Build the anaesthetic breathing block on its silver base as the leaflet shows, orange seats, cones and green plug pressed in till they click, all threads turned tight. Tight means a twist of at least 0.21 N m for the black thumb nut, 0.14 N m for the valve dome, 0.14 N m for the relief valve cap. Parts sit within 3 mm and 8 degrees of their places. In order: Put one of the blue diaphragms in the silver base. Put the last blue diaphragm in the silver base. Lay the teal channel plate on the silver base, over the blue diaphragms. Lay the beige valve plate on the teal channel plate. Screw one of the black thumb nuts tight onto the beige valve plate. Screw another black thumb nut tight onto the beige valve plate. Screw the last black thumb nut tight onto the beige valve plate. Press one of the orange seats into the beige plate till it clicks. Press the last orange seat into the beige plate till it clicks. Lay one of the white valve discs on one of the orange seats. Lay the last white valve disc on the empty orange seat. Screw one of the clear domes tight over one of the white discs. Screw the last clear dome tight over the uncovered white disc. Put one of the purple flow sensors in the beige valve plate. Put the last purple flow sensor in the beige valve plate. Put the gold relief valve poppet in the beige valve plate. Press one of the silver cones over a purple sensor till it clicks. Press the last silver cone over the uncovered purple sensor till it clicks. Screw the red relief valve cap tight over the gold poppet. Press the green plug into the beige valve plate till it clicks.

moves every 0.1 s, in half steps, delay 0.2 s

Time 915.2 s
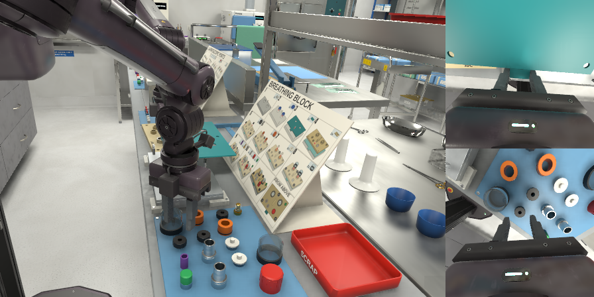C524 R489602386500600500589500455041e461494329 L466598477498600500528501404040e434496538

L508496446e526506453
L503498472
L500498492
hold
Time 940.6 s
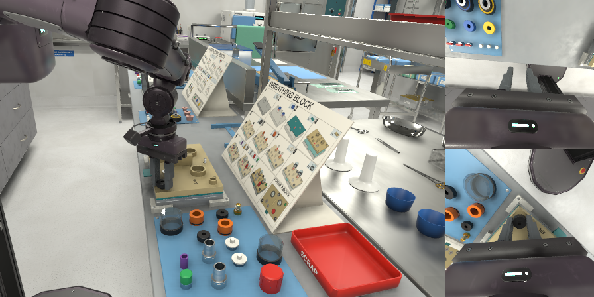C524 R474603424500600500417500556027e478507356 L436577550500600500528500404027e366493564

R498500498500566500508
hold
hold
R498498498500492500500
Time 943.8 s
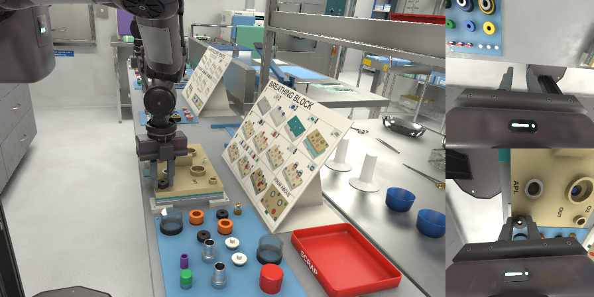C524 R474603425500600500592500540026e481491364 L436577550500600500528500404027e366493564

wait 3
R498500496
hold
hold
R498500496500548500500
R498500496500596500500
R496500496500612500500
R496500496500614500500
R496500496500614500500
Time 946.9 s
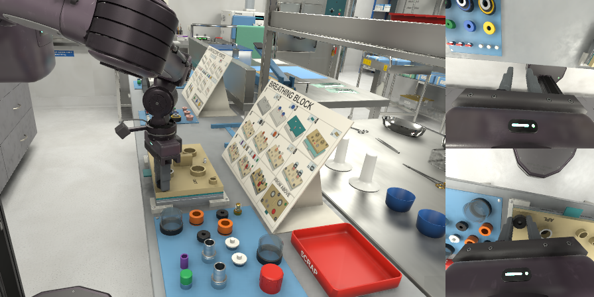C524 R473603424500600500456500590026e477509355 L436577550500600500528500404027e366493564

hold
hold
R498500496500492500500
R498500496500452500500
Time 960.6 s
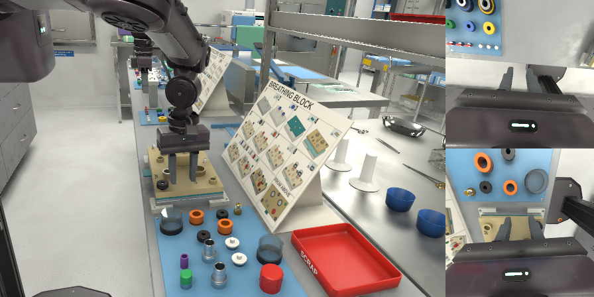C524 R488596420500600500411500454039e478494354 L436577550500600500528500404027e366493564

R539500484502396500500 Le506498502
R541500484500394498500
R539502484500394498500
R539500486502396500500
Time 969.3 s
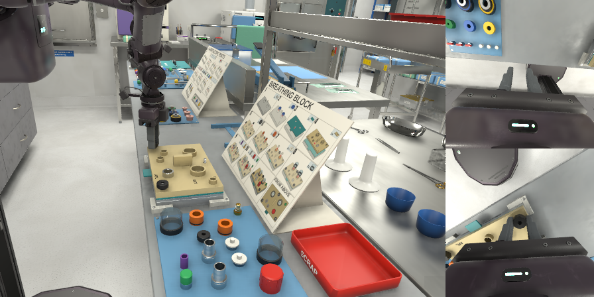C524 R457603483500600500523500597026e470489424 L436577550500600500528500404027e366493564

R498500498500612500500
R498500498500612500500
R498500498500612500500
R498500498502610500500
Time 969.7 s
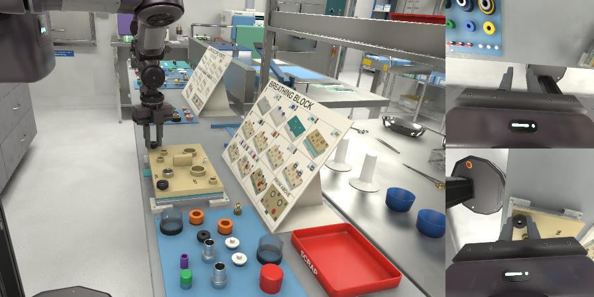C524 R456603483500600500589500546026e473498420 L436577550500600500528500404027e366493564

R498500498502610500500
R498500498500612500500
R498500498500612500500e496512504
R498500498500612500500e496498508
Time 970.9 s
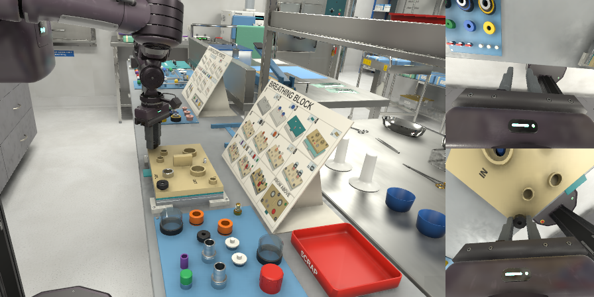C524 R456603483500600500449500414026e474508416 L436577550500600500528500404027e366493564

R500498498500610500500e498502502
R498498498500610500500e498496504
R498498498500612500500e496500508
R498498498500612500500e498500502
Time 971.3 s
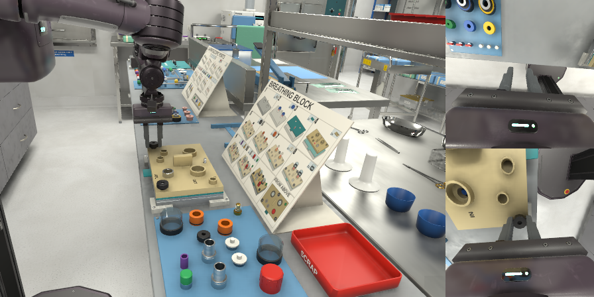C524 R456603483500600500402500482026e474508416 L436577550500600500528500404027e366493564

R498498498500604500510e498506500
R498498498500564500509
hold
hold
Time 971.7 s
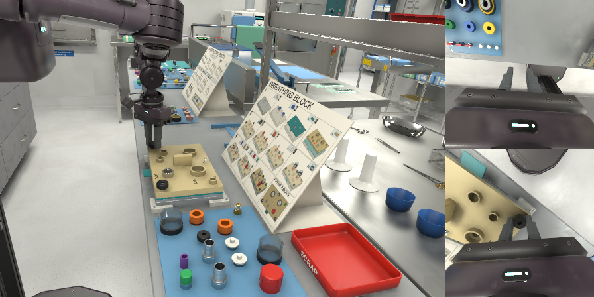C524 R457603483500600500421500561026e473509416 L436577550500600500528500404027e366493564

R498498496500492500500
R500498496500452500500
R500500496500408500500
R498500498500390500500e497464516
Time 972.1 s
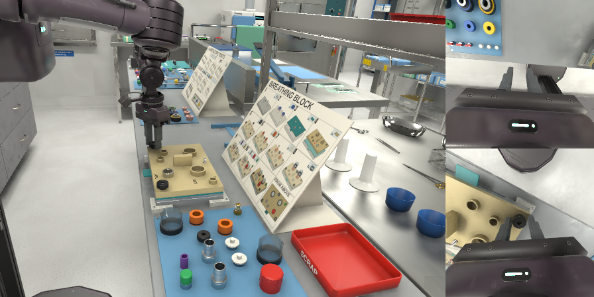C524 R456603483500600500425500567035e473509416 L436577550500600500528500404027e366493564

R498498498500386500500
R498498498500386500500
R498498496500388500500e493464518
R500498496500388500500
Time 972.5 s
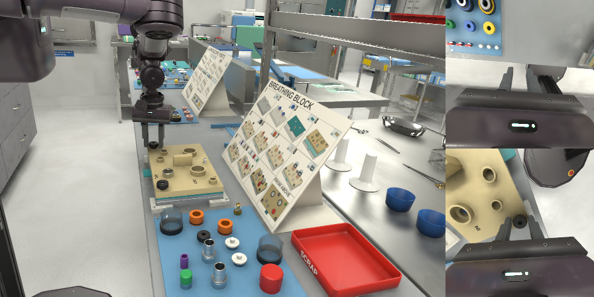C524 R456603483500600500400500495035e473502418 L436577550500600500528500404027e366493564

R500498498500386500500e491458518
R500498498500386500500e491476514
R498498496500388500500e494488508
R498498496500388500500e500496502
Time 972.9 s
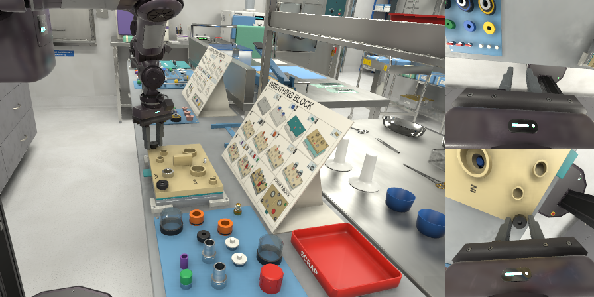C524 R456603483500600500440500420035e471494422 L436577550500600500528500404027e366493564

R500498498500386500500e502502500
R500500498500388500500e500502502
R498500496500388500500e498506502
R498498498500386500500e500498502
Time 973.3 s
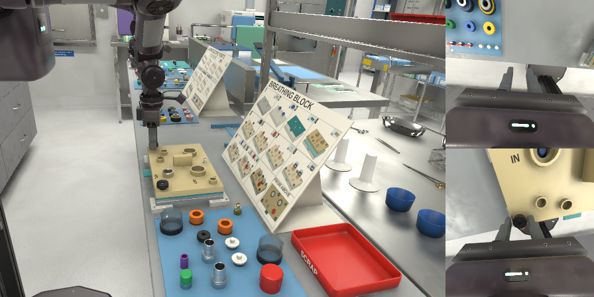C524 R456603483500600500523500403035e471492422 L436577550500600500528500404027e366493564

R498498498500386500500e500496502
R500498498500386500500e502502500
R498500496500386500500e500508500
R500498498500388500500e502502500
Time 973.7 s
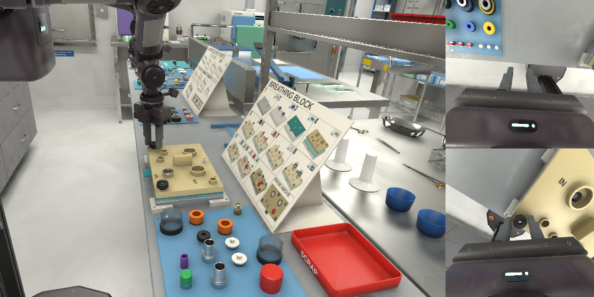C524 R456603483500600500589500455035e471492423 L436577550501600500528500404027e366493564

R500498498500388500500e498494504
R498498498500388500500e498496504
R496498498500394500465e500510500
R498498498500434500500
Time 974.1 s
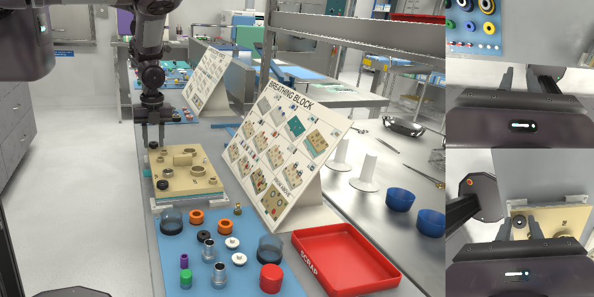C524 R457603483500600500592500540035e471492423 L436577550500600500528500404027e366493564

hold
R500498496500498500500
hold
hold
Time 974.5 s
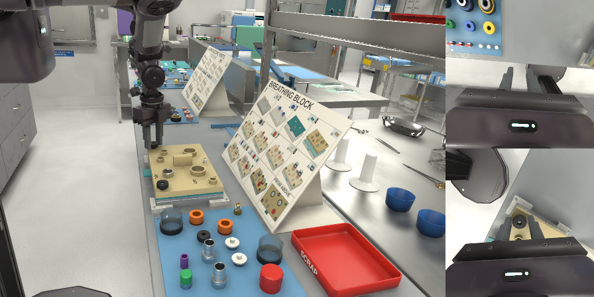C524 R456603483500600500561500580035e471492422 L436577550500600500528500404027e366494564

hold
hold
R498500498500548500500
R498500498500598500500
R498500498502612500500
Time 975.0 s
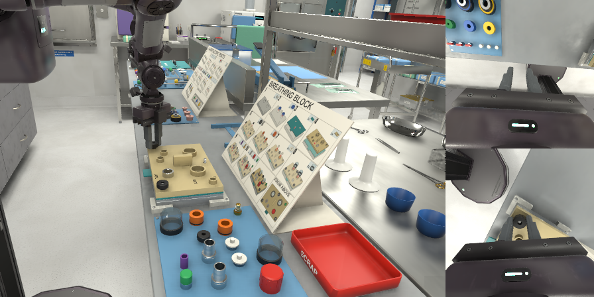C524 R456603483500600500561500580026e471492422 L436577550500600500528500404027e366493564

R498500498502614500500
R498500498500614500500
R498500498500614500500
R498500498500614500500
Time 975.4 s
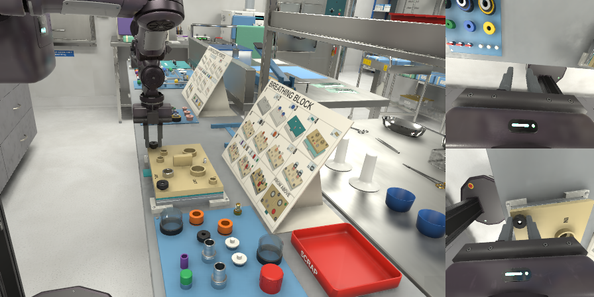C524 R456603483500600500599500512026e473500419 L436577550500600500528500404027e366493564

R498500498500614500500e498524496
R498500498500612500500e498516496
R498500498500612500500e498504502
R498500498500614500500e498502502
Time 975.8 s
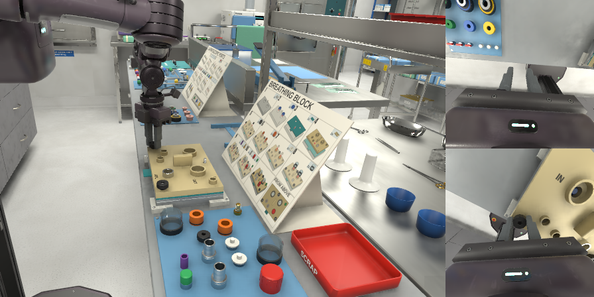C524 R456603483500600500579500439026e474507416 L436577550500600500528500404027e366493564

R498500498500614500500e498498504
R498500498500612500500e498494506
R498500498500612500500e498504502
R498500498500614500500e498504502
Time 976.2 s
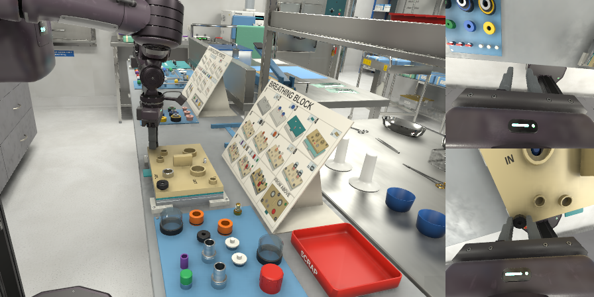C524 R456603483500600500493500400026e474508416 L436577550500600500528500404027e366493564

R498500498500614500500e498502502
R498500498500612500500e498502502
R498500498500614500500e496502508
R498500498500614500500e498500504
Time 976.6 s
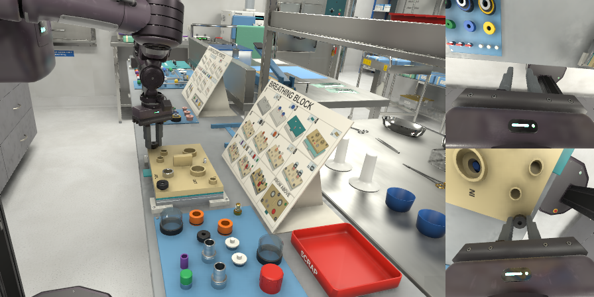C524 R456603483500600500419500441026e474508416 L436577550500600500528500404027e366493564

R498500498500612500500e498498504
R498500498500614500500
R498500498500606500510
R498500498500564500508
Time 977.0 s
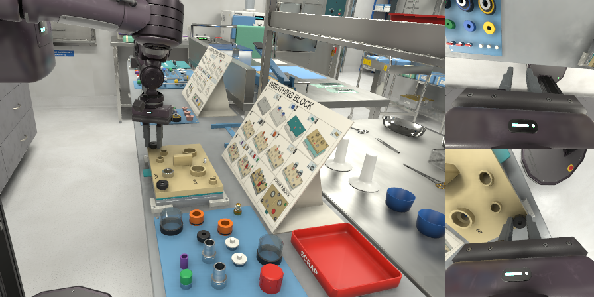C524 R456603483500600500403500524026e474508416 L436577550500600500528500404027e366493564

R498500498500522500500
hold
hold
hold
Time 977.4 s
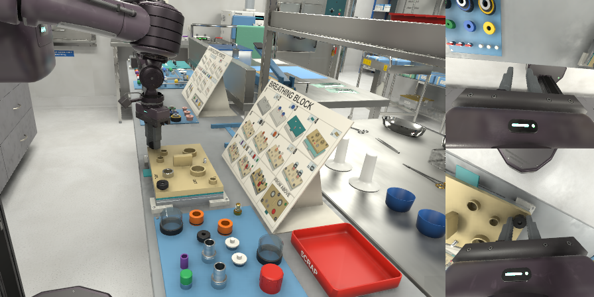C524 R456603483500600500427500569026e473512415 L436577550500600500528500404027e366493564

R500498496500492500500e500490504
R500498496500450500500e500478508
R500498498500408500500
R498498498500390500500
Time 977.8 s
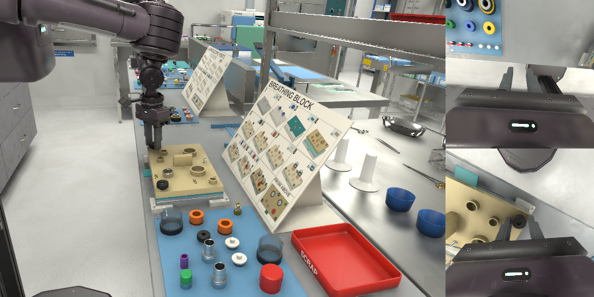C524 R456603483500600500426500567034e473512415 L436577550500600500528500404027e366493564

R498498498500388500500e499464512
R498498496500388500500
R500498498500386500500
R500498498502386500500e495464516
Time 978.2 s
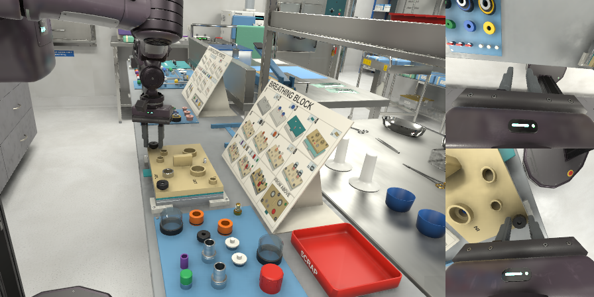C524 R456603483500600500400500495034e473505418 L436577550500600500528500404027e366493564

R498498496502386500500
R498498496500386500500e485460523
R498498498500388500500e491472516
R500498498500388500500e492488510
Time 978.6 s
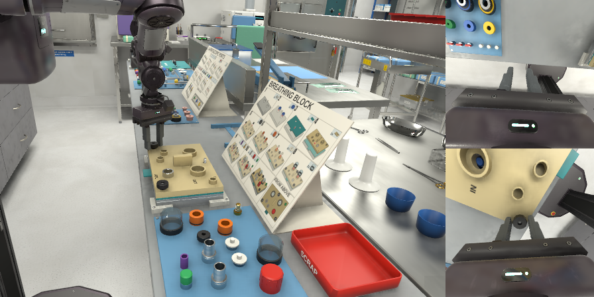C524 R456603483500600500440500420034e472497420 L436577550500600500528500404027e366494564

R498500496500388500500e498496504
R500498496500386500500e502500500
R500498498502388500500e500504500
R498500498500388500500e500504502
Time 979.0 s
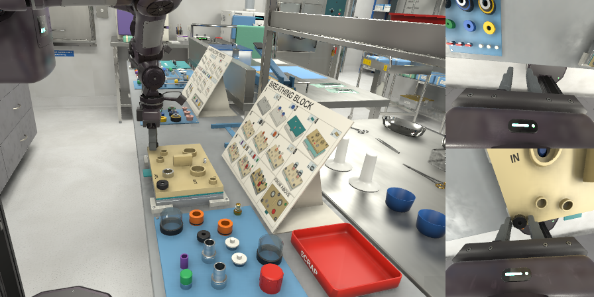C524 R456603483500600499523499403034e471492423 L436577550500600500528500404027e366493564

R498498498500386500500e498496504
R498498498500386500500e500498502
R498498498500388500500e502504500
R500498498500388500500e502504500
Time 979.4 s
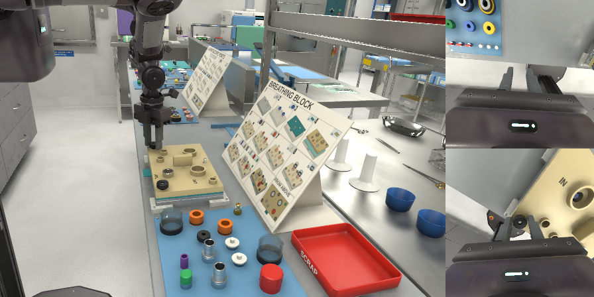C524 R456603483500600500590500455034e471492423 L436577550500600500528500404027e366493564

R500498496500386500500e498504502
R498500496500386500500e500500502
R498498498500394500466e500500502
R500498498500436500500
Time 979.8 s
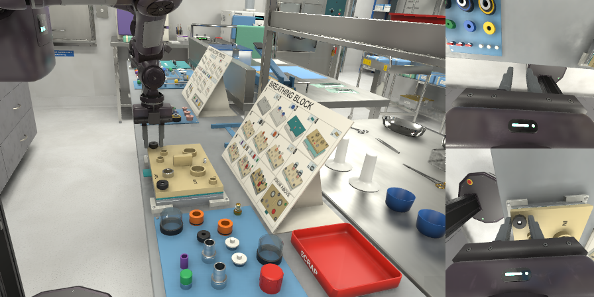C524 R456603483500600500592500540034e471492422 L436577550500600500528500404027e366493564

R498500496500478500500
hold
hold
hold
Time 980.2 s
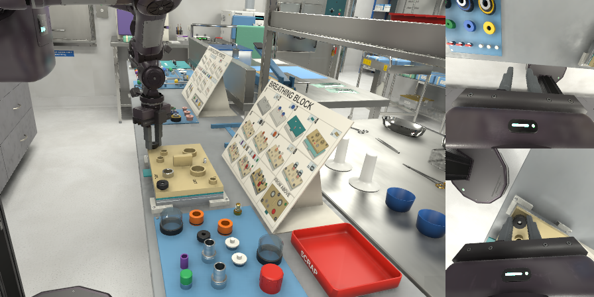C524 R456603483500600500560500580027e471492423 L436577550500600500528500404027e366493564

R498498498500550500500
R498498498500598500500
R498498498502612500500
R498498498502614500500
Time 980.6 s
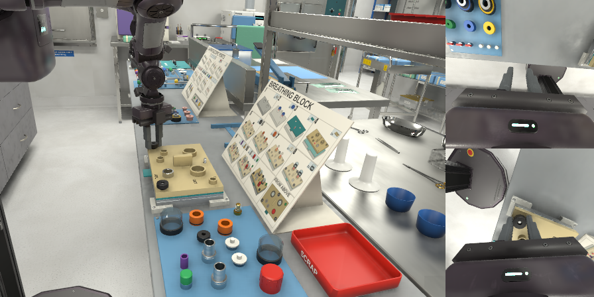C524 R456603483500600500579500561027e471493422 L436577550500600500528500404027e366493564

R498498498500614500500
R498498498500614500500
R498498498500612500500
R498498498500612500500
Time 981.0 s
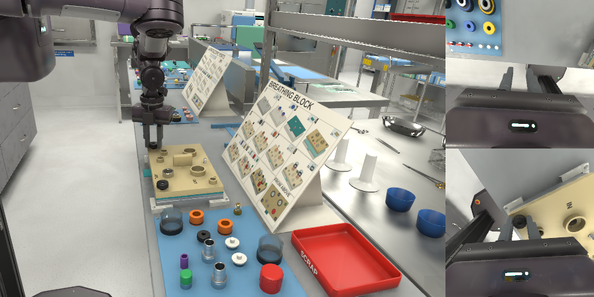C524 R456603483500600500598500479027e473502418 L436577550500600500528500404027e366493564

R498498498500614500500e498516498
R498498498500614500500e498498504
R498498498500612500500e498498504
R498498498500612500500e498496506
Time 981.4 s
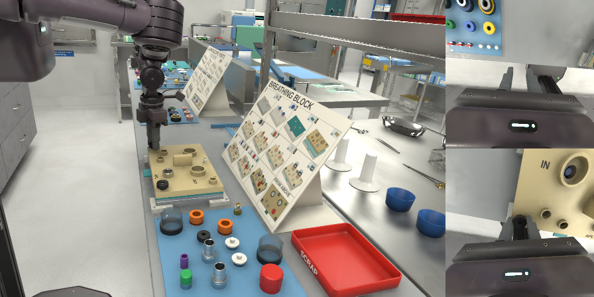C524 R456603483500600500546500411027e473509416 L436577550500600500528500404027e366493564

R498498498500614500500e498500504
R498498498500614500500e498506502
R498498498500614500500e498500504
R498498498500614500500e498498504
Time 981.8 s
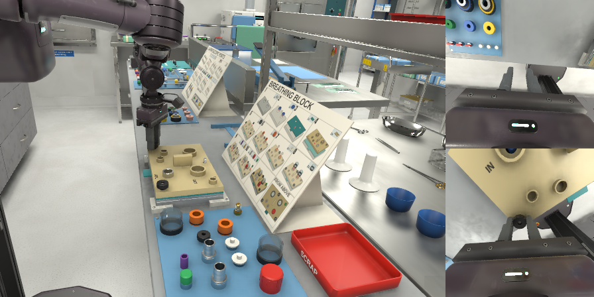C524 R456603483500600500462500408027e474508416 L436577550500600500528500404027e366493564

R498498498500612500500e496502508
R498498498500612500500e496502508
R498498498500614500500e498504502
R498498498500614500500e498500504
